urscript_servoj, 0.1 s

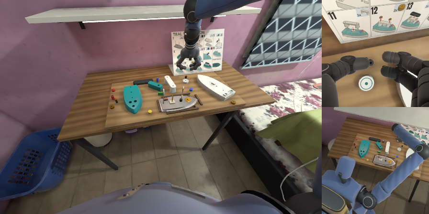R joints 128 24 -128 103 -64 8 -107, 859 -159 90, 33 -13 -93, -1 -99 13, 21, tips 0 -22 159, 15 21 160, -15 21 160. Torso joints 464. Base. Head 3 48. Camera 135 -1 478, 67 3 -75, 5 -100 0
servoj([2.2379, 0.4177, -2.2340, 1.7952, -1.1223, 0.1394, -1.8669])
rq_move(220)
set_thumb([0.000, -0.022, 0.159])
set_index([0.015, 0.021, 0.160])
set_middle([-0.015, 0.021, 0.160])
set_torso([0.464])
set_base([0.000, 0.000, 0.0000])
set_head([0.0455, 0.8366])

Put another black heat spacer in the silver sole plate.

servoj([2.2009, 0.4117, -2.2220, 1.7789, -1.1426, 0.1375, -1.8690])
rq_move(219)
set_thumb([0.000, -0.023, 0.159])
set_index([0.015, 0.020, 0.160])
set_base([0.000, 0.000, -0.0001])
set_head([0.0455, 0.8356])
